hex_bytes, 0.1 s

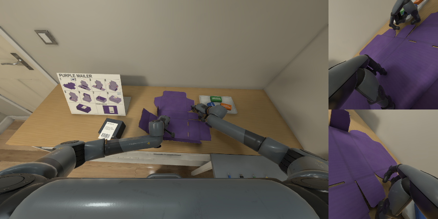R 243 701 454, -5 99 10, -41 -11 91, 29, tips 15 15 108, 27 77 109, 6 44 75, -13 40 67. L 9 692 345, 0 100 3, -31 3 -95, 47, tips 14 2 125, 26 -80 129, 6 -45 63, -14 -43 56. Base. Head 0 55. Camera 711, 0 82 58, 100 0 0

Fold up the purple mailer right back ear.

81C81B7A7800800800B55800800800800800800800800800800800800800800800800800800AA7800800800800800800800800800800800800800800800800800
